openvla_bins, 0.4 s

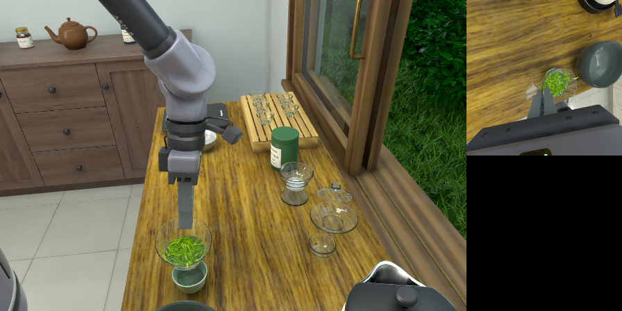R -87 118 656, -5 94 34, 3 35 -94, 4. Camera 574, -5 -83 -55

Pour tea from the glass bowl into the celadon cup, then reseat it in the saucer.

129 135 129 94 139 115 0
